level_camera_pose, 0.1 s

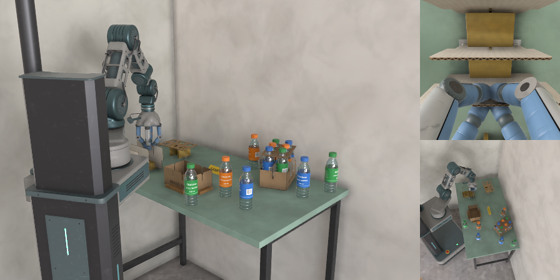R -271 597 1891, 0 100 0, -2 0 100, 3, tips 0 -10 157, 11 0 157, 0 12 157, -12 0 157. Base. Camera 696, 0 29 96, 100 1 0
R432649723500600500498500600003t500500500i500500500m500500500r500500500 B500500500

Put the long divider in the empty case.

R432643722500600500498500600000t500516491i478500486m500478486r521500487
